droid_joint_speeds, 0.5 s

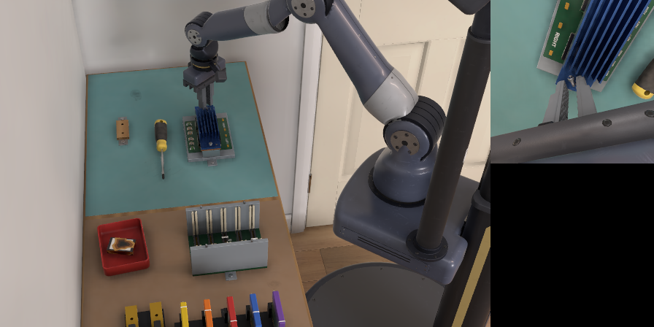R joints -1 51 66 1 63 11, 614 17 63, 0 1 -100, 17 99 1, 14. Torso joints 482. Base. Camera -256 1214 1245, 38 -61 -69, -85 -53 0

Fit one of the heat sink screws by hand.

[0.00, 0.04, 0.01, 0.00, -0.04, 0.00, 0.87, 0.000, 0.000, 0.000, 0.000]
